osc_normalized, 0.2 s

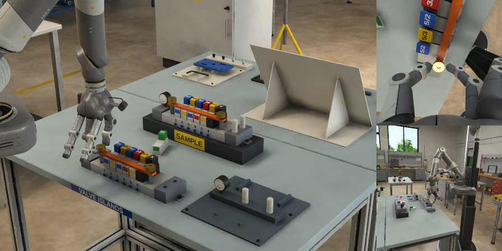R 385 103 97, 0 0 -100, -82 -57 0, 34, tips 0 -30 176, 30 123 159, 0 27 178, -30 124 157. Base. Camera -142 -1549 938, 41 81 -42, 89 -46 -2

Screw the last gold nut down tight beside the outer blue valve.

[0.001, 0.001, -0.001, 0.000, 0.000, -0.063, 0.65, 0.000, 0.026, 0.000, 0.000, 0.000, 0.000, 0.000, -0.022, -0.001, 0.000, 0.000, 0.000, 0.000, 0.000, 0.000]
